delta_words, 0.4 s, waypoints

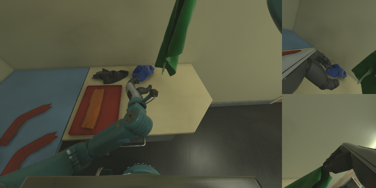R 143 -13 468, 29 87 41, 49 -50 71, 0, tips 14 40 126, 21 48 125, 5 48 124. L 12 348 338, 53 37 76, 82 1 -57, 50, tips 15 -14 124, 21 -79 125, 4 -80 125. Base. Head 0 52. Camera 1360, 0 78 62, 100 0 0

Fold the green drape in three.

R right 0t504530487i498483492m500494496 L right 12 down 1 away 6 close 9t500495500i500505500m500504500 B500500500 E500496
